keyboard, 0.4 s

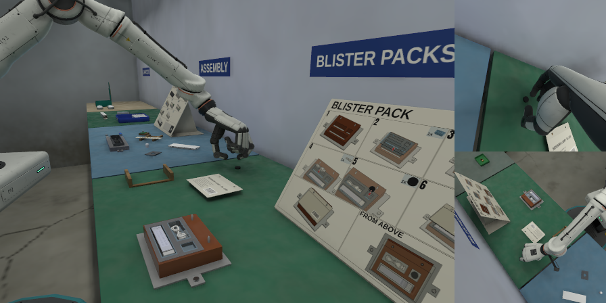R 18 292 948, 1 99 -11, 100 -2 -7, 14, tips 24 41 154, 25 92 156, 9 62 106, -14 57 94, -31 55 85. Camera 321, 0 26 97, 100 0 0

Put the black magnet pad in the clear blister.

> d16 f13 s3
